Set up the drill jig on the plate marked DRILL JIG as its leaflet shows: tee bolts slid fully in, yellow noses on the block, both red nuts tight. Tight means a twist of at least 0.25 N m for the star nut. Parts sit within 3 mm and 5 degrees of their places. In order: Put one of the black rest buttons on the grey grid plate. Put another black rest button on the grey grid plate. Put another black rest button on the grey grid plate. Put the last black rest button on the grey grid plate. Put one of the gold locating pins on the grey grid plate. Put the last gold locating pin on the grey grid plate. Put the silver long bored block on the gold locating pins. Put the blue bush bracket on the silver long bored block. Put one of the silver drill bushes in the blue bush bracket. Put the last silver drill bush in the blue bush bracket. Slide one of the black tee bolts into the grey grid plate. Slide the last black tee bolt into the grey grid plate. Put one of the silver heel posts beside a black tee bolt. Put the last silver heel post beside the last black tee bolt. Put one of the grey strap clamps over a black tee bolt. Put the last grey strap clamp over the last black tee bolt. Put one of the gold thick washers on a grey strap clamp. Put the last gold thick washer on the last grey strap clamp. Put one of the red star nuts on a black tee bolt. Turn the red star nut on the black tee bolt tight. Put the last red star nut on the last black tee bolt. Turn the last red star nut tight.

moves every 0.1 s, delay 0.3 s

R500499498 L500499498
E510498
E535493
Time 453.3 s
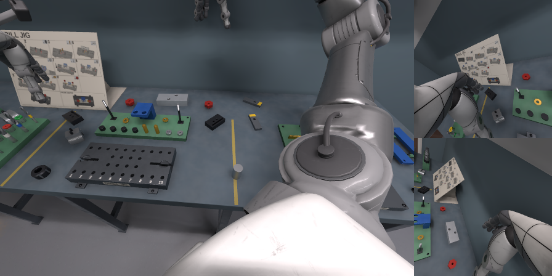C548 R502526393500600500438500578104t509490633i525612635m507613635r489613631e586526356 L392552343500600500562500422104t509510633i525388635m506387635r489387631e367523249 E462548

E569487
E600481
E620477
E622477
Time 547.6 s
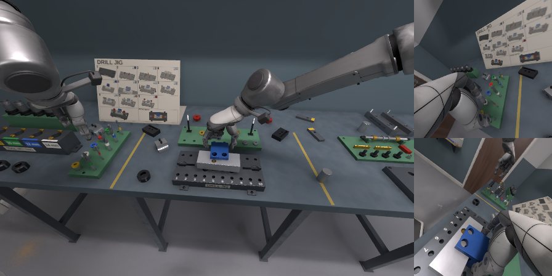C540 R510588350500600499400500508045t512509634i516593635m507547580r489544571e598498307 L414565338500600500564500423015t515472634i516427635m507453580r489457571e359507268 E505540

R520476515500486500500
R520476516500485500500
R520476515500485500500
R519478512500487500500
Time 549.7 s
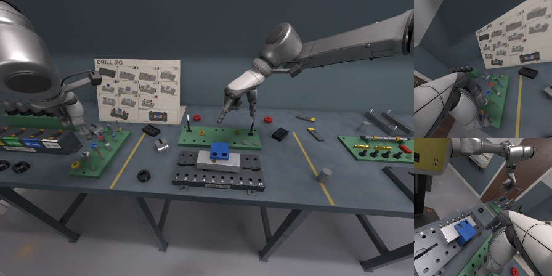C540 R524568361500600500404500473074t509489633i516613634m507547580r489544571e601499306 L414565338500600500564500423015t515472634i516427635m507453580r489457571e359507268 E505540

R522540516499486501500t502510500i500490501
R523542517499484501500t501509500i500490500
R521541515500484501500t501509498
R517535511500488501500t502510495i500495499
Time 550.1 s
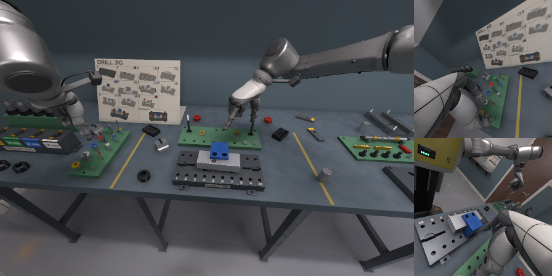C540 R530579366498600499408498461062t510498634i516606636m507547580r489544571e601507311 L414565338500600500564500423015t515472634i516427635m507453580r489457571e359507269 E505540

R512526507500493500500t502510492i500493497e489521511
R507514503t502510490i500490493
R502504501501499499500t502510493i500490490
Rt502510496i500490491
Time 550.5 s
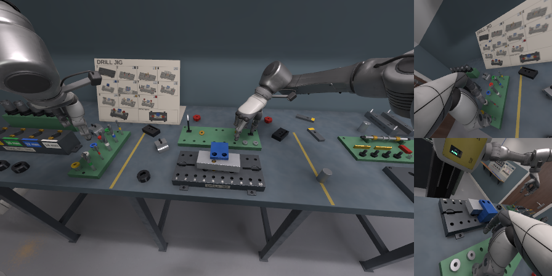C540 R538597372496600497418495443042t513512630i516595635m507547580r489544571e596524318 L414565338500600500564500423015t515472634i516427635m507453580r489457571e359507268 E505540

Ri501491495
R501499498500500500500i501496498
Rt500502500i500497500
R501499499t500499501
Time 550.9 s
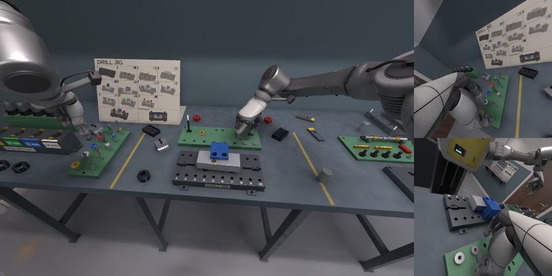C540 R539598373497600498418497442025t515523623i516582624m507547580r489544571e596524319 L414565338500600500564500423015t515472634i516427635m507453580r489457571e359507268 E505540

Rt499498502i501492498m500500499r500500499
Rt499495500i500498500m500500501r500499500
Rt500500499i500499500
Rt501503499i500501501m500500501r500500501
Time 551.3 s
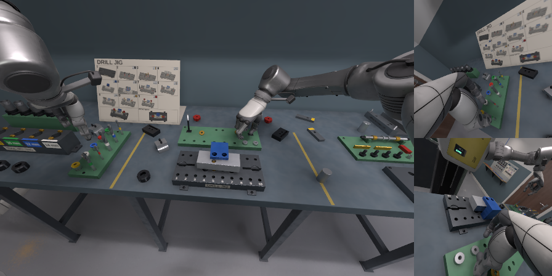C540 R539598373497600498419496442022t515524623i517578624m507547580r489544571e596524319 L414565338500600500564500423015t515472634i516427635m507453580r489457571e359507268 E505540

Rt501511498i501493498m500500498r500501499
Rt500501500i500499500m500501500r500501500
R501502499t500500499i500501500
R501509499t499497500m500500501
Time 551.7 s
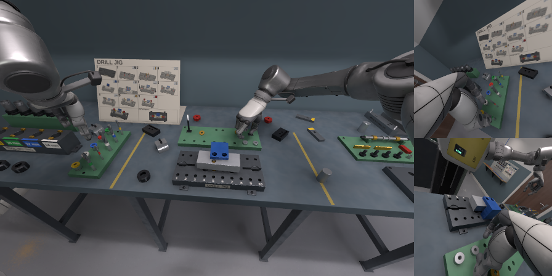C540 R539598373497600498419496442018t516526622i518574623m507547580r489544571e596524319 L414565338500600500564500423015t515472634i516427635m507453580r489457571e359507268 E505540

R500515499r500499500
R501519499
R501518498
R501515498
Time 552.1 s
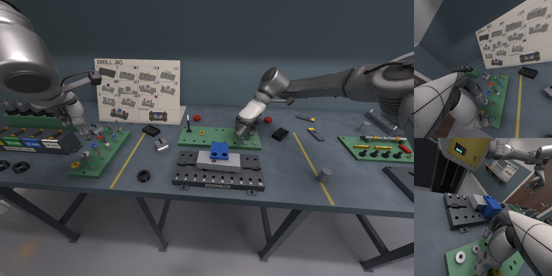C540 R539602373497600498419496442019t516526622i518575623m507547580r489544571e595527320 L414565338500600500564500423015t515472634i516427635m507453580r489457571e359507268 E505540

R500510498
R500504499
Rt500500501
Rt500502501i500498501
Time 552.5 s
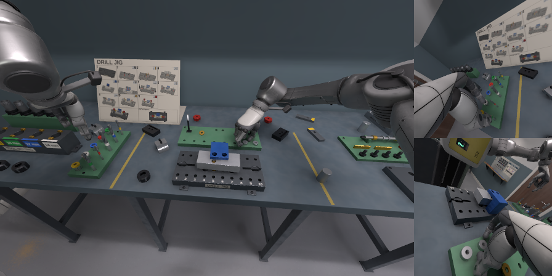C540 R539608373497600498418496442019t516526621i518575623m507547580r489543571e595530321 L414565338500600500564500423015t515472634i516427635m507453580r489457571e359507268 E505540

Rt500504501i500496501
hold
Rt500504501i500495500
Rt500499500i501495500
hold
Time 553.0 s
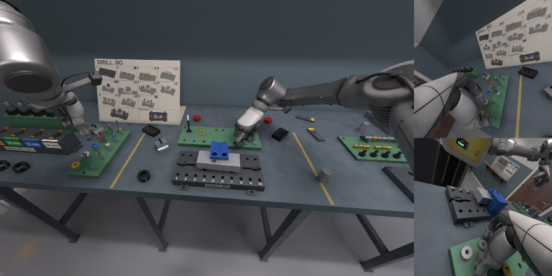C540 R539608373497600498418497442017t516527621i518573623m507547580r489543571e595530321 L414565338500600500564500423015t515472634i516427635m507453580r489457571e359507269 E505540

Rt500498501i501496501
Ri500496501
Ri500496501
Ri500495501
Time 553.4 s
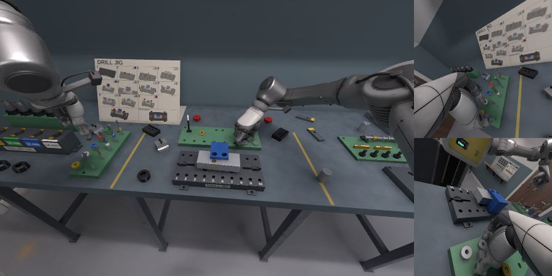C540 R539608373497600498418496442013t516528621i519568623m507547580r489543571e595530321 L414565338500600500564500423015t515472634i516427635m507453580r489457571e359507269 E505540

Ri500498500
Rt500502500i500498499m500500499
Rt501505499i501496498m500500497r500500497
Rt500505499m500500496
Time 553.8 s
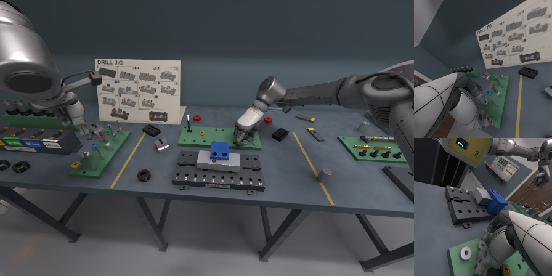C540 R539608373497600498418496442013t516527622i519565624m507547580r489543571e595530321 L414565338500600500564500423015t515472634i516427635m507453580r489457571e359507269 E505540

Rt500505500r500500497
Rt500504500m500500497r500500497
Rt500504500m500500497r500500497
hold
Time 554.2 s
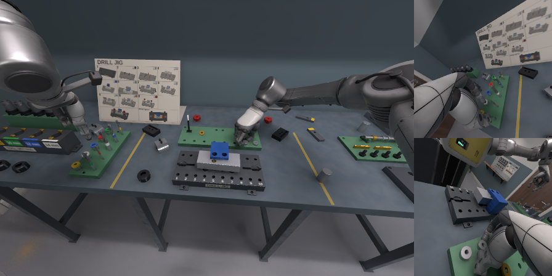C540 R539608373497600498419497442011t516528621i519565623m507547576r489543568e595530321 L414565338500600500564500423015t515472634i516427635m507453580r489457571e359507269 E505540

Rt500504500m500500497r500501497
R502501498
R502497498t500504500m500500497r500501497
R502491499
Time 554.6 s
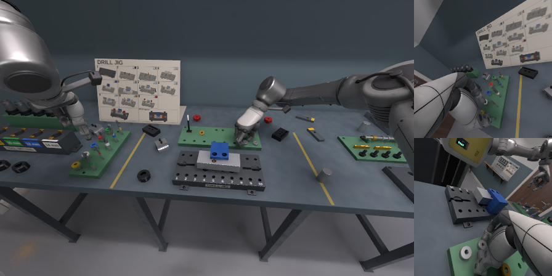C540 R539608373497600498419497442011t516528621i519565623m507547573r489543565e595530321 L414565338500600500564500423015t515472634i516427635m507453580r489457571e359507269 E505540

R502483499t500503499i501494498m500501498r500501498
R499475496t500504499m500501498r500502499
R493467488t500503500i500496499m500501499
R485463478t500503500i500498500
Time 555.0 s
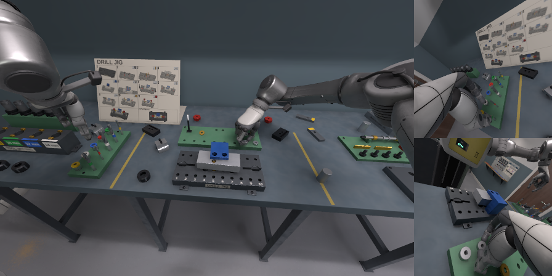C540 R539604373497600498419497442007t517532621i519562623m507547570r489545562e596528320 L414565338500600500564500423015t515472634i516427635m507453580r489457571e359507268 E505540

R486475480t500498501i499503502m500499511r500497510
R494490490t500501501i500499502
Rt500503501i500498502e497499501
R501500500500499501500
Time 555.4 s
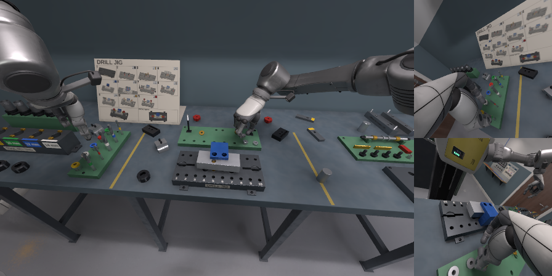C540 R535593367497600498418497442002t517535621i520559622m507548569r489546561e597521317 L414565338500600500564500423015t515472634i516427635m507453580r489457571e359507268 E505540

R501500499t501504500i500496500
Rt501505500
R502500500t500501500i499505500
R507506507t500497500i499510500
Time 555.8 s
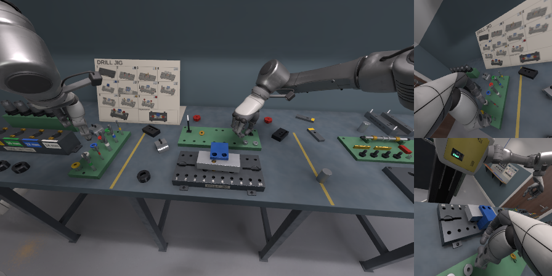C540 R534592366497600498419496441000t518538622i520557624m507547580r489543571e597518316 L414566338500600500564500423015t515472634i516427635m507453580r489457571e359507268 E505540

R512513514t499492500i499513500
R513519514t498490500i498512500
R510519511t498489500i498511500
R506512505
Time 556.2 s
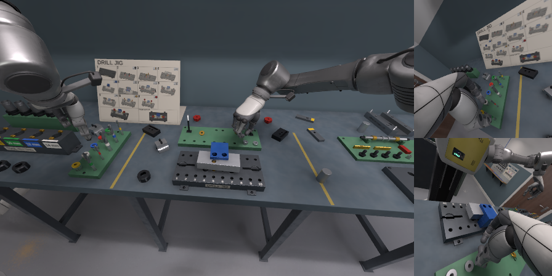C540 R536595370497600498419496441003t517537622i519565624m507547580r489543571e597521318 L414565338500600500564500423015t515472634i516427635m507453580r489457571e359507269 E505540

hold
R501499498
hold
R501501499
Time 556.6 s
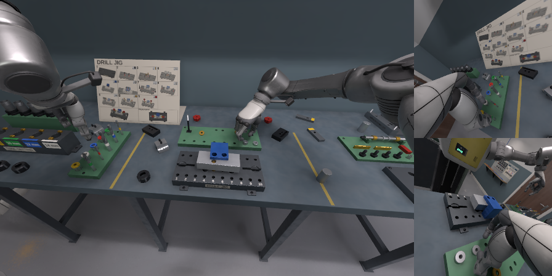C540 R539600373497600498419496441019t516526622i517576624m507547580r489543571e596526319 L414565338500600500564500423015t515472634i516427635m507453580r489457571e359507268 E505540

R501509499
R502516499500501499500
R502517499
R501514499
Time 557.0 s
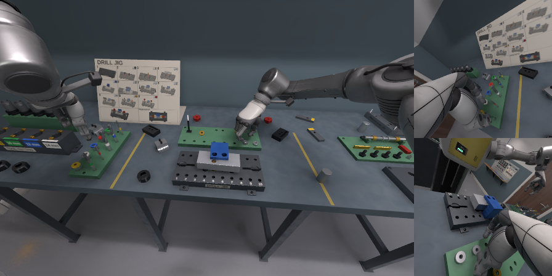C540 R539601373497600498419496441020t516526622i517576624m507547580r489543571e596526319 L414565338500600500564500423015t515472634i516427635m507453580r489457571e359507268 E505540

R500508499
R500502499
hold
hold
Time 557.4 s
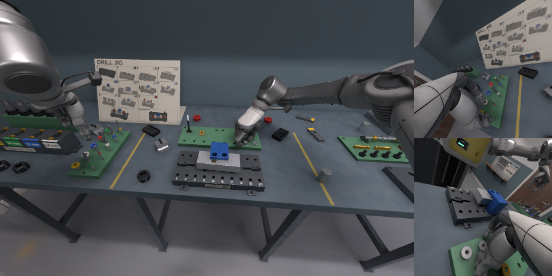C540 R539608373498600498419497442020t516526622i517576624m507547580r489543571e595530320 L414565338500600500564500423015t515472634i516427635m507453580r489457571e359507268 E505540

Rt501503500i501496500
Rt501505500i501495500
Ri501495500
Rt500504500i500495500
Rt500504500i500495500
Rt500504500i500495500
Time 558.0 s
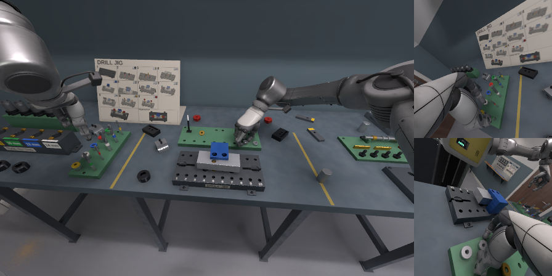C540 R539608373498600498419497442014t516529622i518572624m507547580r489543571e595530321 L414565338500600500564500423015t515472634i516427635m507453580r489457571e359507268 E505540

Rt501504500i501495500
Rt500501500i500499500
Rt500503499i501497498m500500499r500501499
Rt500505499i501495498m500500496r500500497
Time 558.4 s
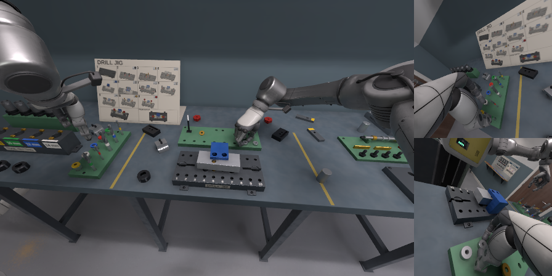C540 R539608373498600498419497442008t517533622i518567624m507547580r489543571e595530321 L414565338500600500564500423015t515472634i516427635m507453580r489457571e359507268 E505540

hold
Rt500505499m500500497r500500497
Rt500505499i500495498m500500497r500500497
Rt500505499m500500497r500500497
Rm500500497r500501497
R501497499t500505499m500500497r500501497
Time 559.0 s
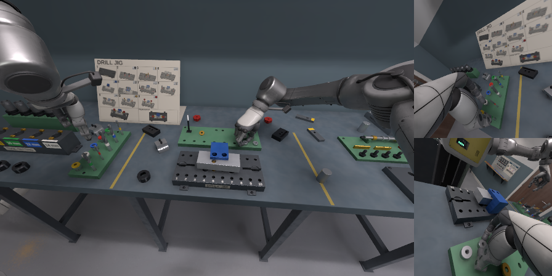C540 R539608373498600498419497442007t517533622i519567623m507547576r489543568e595530320 L414565338500600500564500423015t515472634i516427635m507453580r489457571e359507268 E505540

R501493499
R501487499m500501497r500501498
R501481498
R497473494
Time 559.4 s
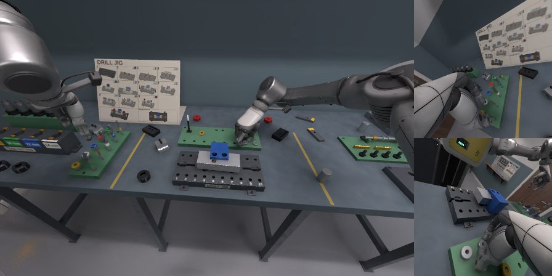C540 R539608373498600498419497442007t517534622i518567623m507547572r489544564e595530320 L414565338500600500564500423015t515472634i516427635m507453580r489457571e359507268 E505540

R491466486m500501499r500501499
R484464477e503472491
R477468467e504471489
R472474461e503474489
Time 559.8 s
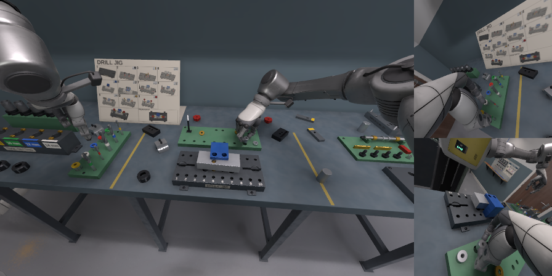C540 R538600372498600498418497442008t517534622i518567623m507548569r489545562e596526319 L414565338500600500564500423015t515472634i516427635m507453580r489457571e359507268 E505540

R470478459499500501500e502478490
R469482458
R469485457
R473494462
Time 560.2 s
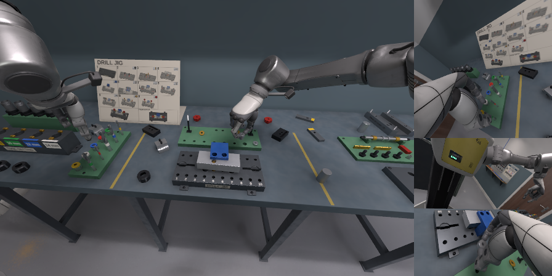C540 R528586358498600499419498442008t517534622i518567623m507549569r489546561e599510313 L414565338500600500564500423015t515472634i516427635m507453580r489457571e359507268 E505540

R480505473
R489510484
hold
hold
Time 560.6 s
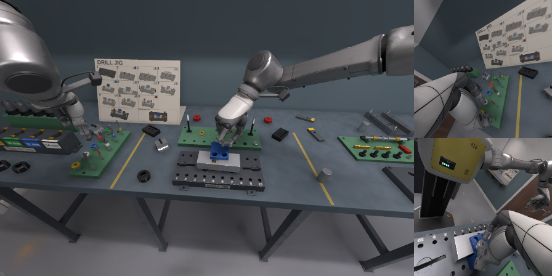C540 R516582343498600498418497442008t517534622i518567623m507549569r489546561e599505311 L414565338500600500564500423015t515472634i516427635m507453580r489457571e359507269 E505540

R501499499
hold
R500501499
R500503499
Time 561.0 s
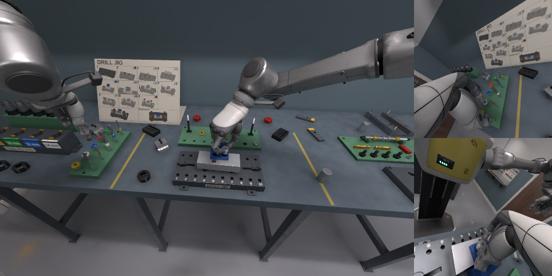C540 R513584340497600498419497442008t517534622i518567623m507549569r489546561e598506311 L414565338500600500564500423015t515472634i516427635m507453580r489457571e359507268 E505540

R501504500
R501504499
R501503499
hold
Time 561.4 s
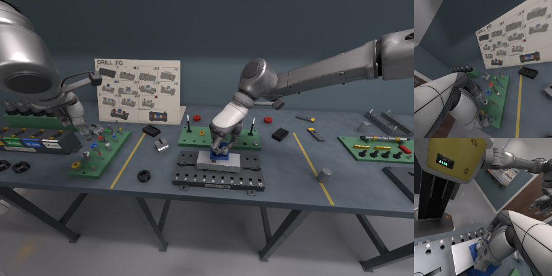C540 R513585340497600498419496442008t517534622i518567623m507549569r489546561e598507312 L414565338500600500564500423015t515472634i516427635m507453580r489457571e359507269 E505540

R501501499
R501501498
R501502498
R501502499501500500500
